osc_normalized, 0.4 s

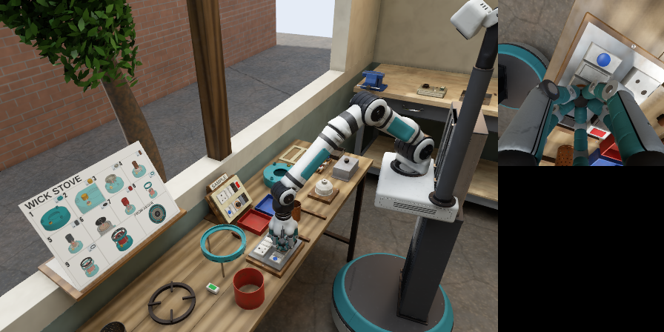R 458 458 67, 0 0 -100, 79 -61 -1, 17, tips 0 -16 146, 15 -5 145, 10 13 146, -10 13 146, -16 -5 145. Base. Camera 156 1370 1056, 36 -76 -54, -92 -39 -5

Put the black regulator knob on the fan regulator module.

[0.000, 0.000, 0.000, 0.000, 0.000, 0.000, 0.75, 0.000, -0.051, 0.025, 0.056, -0.019, 0.031, 0.038, 0.062, 0.038, -0.047, 0.067, 0.035, -0.057, -0.025, 0.031, 0.000, 0.000, 0.000]
